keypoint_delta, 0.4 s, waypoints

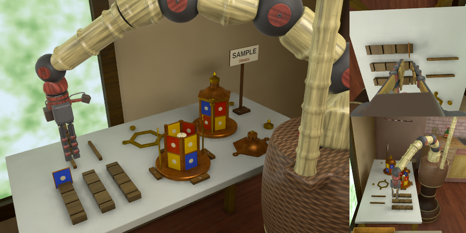R -359 535 883, 1 100 1, -50 0 86, 21. Base. Camera 1444, -2 43 90, 100 5 0

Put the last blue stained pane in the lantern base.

R463545485498500500498499500 B500500500
